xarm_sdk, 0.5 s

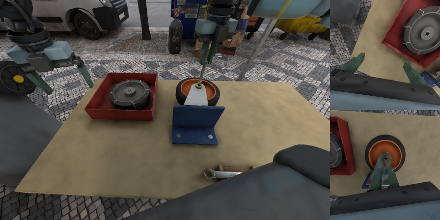R 569 -286 223, 1 0 -100, -5 -100 0, 18. L 584 184 197, 0 1 -100, -1 -100 -1, 110. Base. Camera 214 -22 426, 63 -19 -76, -29 -96 0
right.set_servo_cartesian([569.4, -286.3, 223.4, -179.8, -0.4, -3.0])
right.set_gripper_position(138)
left.set_servo_cartesian([584.3, 183.6, 196.9, -179.7, -0.2, -0.5])
left.set_gripper_position(848)
base.move(0.0, 0.0, 0.0)

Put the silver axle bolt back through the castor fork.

right.set_servo_cartesian([569.7, -286.2, 180.7, -179.7, -0.4, -3.0])
right.set_gripper_position(0)
left.set_servo_cartesian([584.1, 183.6, 197.0, -179.7, -0.2, -0.5])
base.move(-0.1, -0.2, 0.0)
